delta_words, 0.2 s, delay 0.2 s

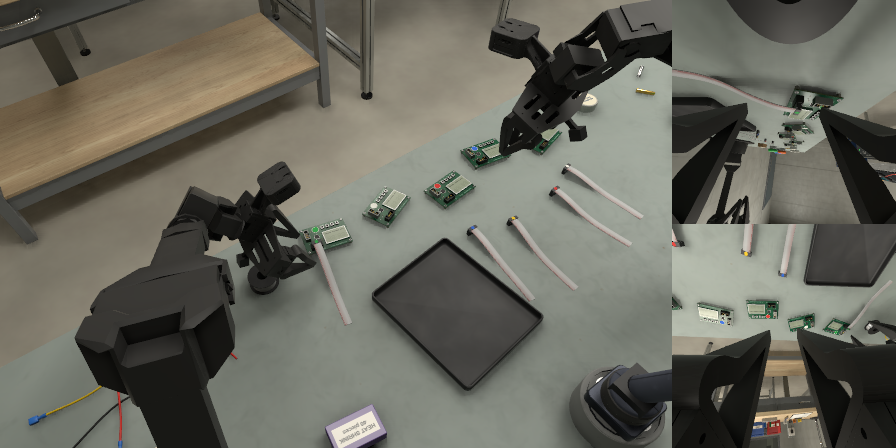R 222 498 534, -33 92 20, -67 -8 -73, 24. L -83 656 478, 63 74 25, -44 7 90, 66. Camera 700, -4 78 62, 100 5 0

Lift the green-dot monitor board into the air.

R left 9 down 1 away 2 tipaway 3 ccw 3 tipright 1 L right 4 down 18 away 13 tipaway 5 cw 8 tipleft 2
